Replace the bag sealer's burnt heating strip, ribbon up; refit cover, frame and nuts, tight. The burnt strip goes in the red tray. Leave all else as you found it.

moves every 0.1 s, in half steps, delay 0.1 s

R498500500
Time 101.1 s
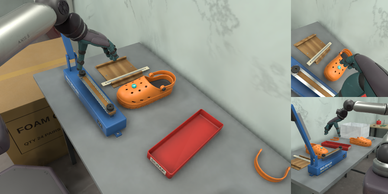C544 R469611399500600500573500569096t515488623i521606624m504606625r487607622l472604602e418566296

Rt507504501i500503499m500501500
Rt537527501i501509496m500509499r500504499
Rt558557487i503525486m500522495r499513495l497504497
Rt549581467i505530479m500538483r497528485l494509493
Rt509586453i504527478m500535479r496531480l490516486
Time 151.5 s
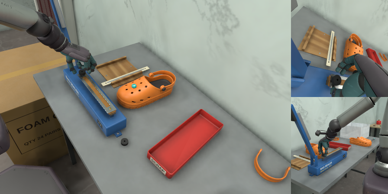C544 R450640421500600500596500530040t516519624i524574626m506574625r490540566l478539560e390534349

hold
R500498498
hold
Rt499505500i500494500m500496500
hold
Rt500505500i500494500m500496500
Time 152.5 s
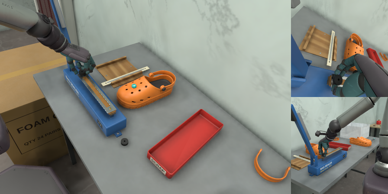C544 R450641421500600500596500530025t515526625i524565626m506568625r490540566l478539560e390534349

Rt500505500m500495500
Rt500504499i499495499m500499499
Rt501510496i499490497m500496497r500500498l501501498
Rt501513496i499489497m500494497r500500497
Rt501513496l501500497
R500498498500492500500t501513496m499493498r500500497l501500497
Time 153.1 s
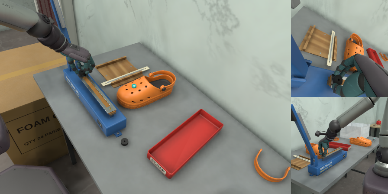C544 R450641421500600500596500530019t515530624i524562626m507566625r490540564l479540558e390534349

R500498498500480500500t501514496r500500497
R499498496500462500500r500500497l500500498
R499500496500442500500r500500497l500500498
R499500496500428500500t500515495i498491497l500500498e522506453
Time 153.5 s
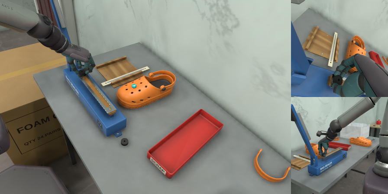C544 R450641421500600500592500539018t516530624i524561626m506565625r490540561l479540555e389534348

R499500496500420500500t500517495i498490497m500492497r500501497l500501498
R501498494500416500500t500518494i498489496m500491496l500501498
R501496494502414500500
R503496494502412500500r499501499l500501499
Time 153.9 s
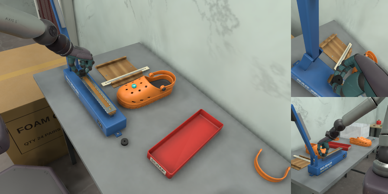C544 R449641421500600499567501574018t516530624i524561626m506565625r490541558l479540552e397537337

R503494494502412500500
R503496496502412498500
R503496496502412500500r500501499
R503496496502410500500e621660455
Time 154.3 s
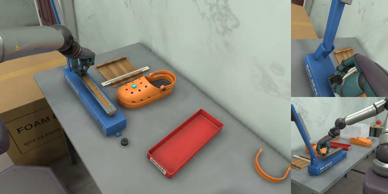C544 R449641420500600499523501597018t516530624i525561625m506565625r490542557l478541551e424557314

R503496496500410500500
R505496497500410500500
R504494499500412500500
R504494499500412500500e569590550
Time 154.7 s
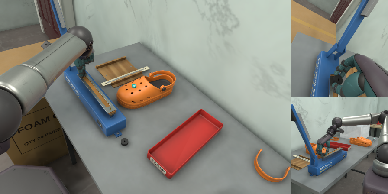C544 R450641420500600499472501596018t516531624i525562626m506565625r490542556l478541551e442581309

R502494498502412500500t498517495r500501500
R504494499500412500500
R502494500500412500500
R502494500500412500500
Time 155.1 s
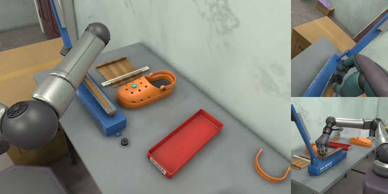C544 R450640420500600500428500570018t516531624i525562626m506566625r490543556l478541551e452595317

R502498500500410500500e534530589
R500498500500410500500t502518494i498491497
R498498502498412500500
R498498502498412500500e506474586
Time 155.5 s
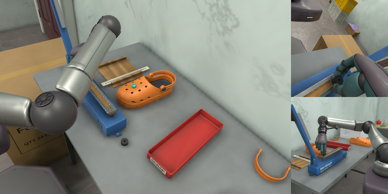C544 R451640420500600501403500525017t513530624i524560625m506566625r490543556l478541551e458600331

R498500502498414500500e492442582
R498498500500420500500t503514496i498494498m500492497r500500499l500501499e484428574
R498498500500434500500t503512497m500493498e480436560
R498496500500452500500e483454544
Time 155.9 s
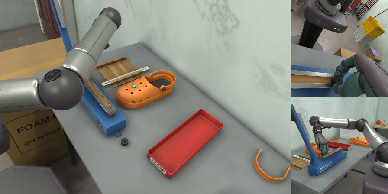C544 R451640420500600500403500475017t513530624i524560625m506566625r490543556l478542551e458593345

R500498500500472498500
hold
hold
hold
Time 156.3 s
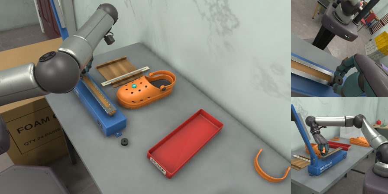C544 R451640420500600500411500454018t514530624i524561625m506565625r490543555l478542550e456587350

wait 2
R498498498
Rt503514496
hold
R498500498
hold
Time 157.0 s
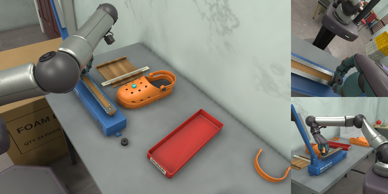C544 R451640420500600500411500454018t515530624i524561625m506565625r490543555l478542550e456587350

hold
R491486492500508500500e489474490
R480474487500520500500e478452476
R462472471500542500500e471442444
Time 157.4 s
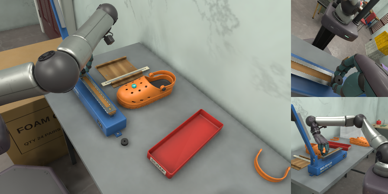C544 R450639420500600500410500456018t515530624i524561625m506565625r490543555l478542550e456586350

R446484461500560500500
R437494453500572500500t501514495m500493497
R433498450502578502500t501517495i499492498m500492497
R431500450502580502500t502518494m500491496
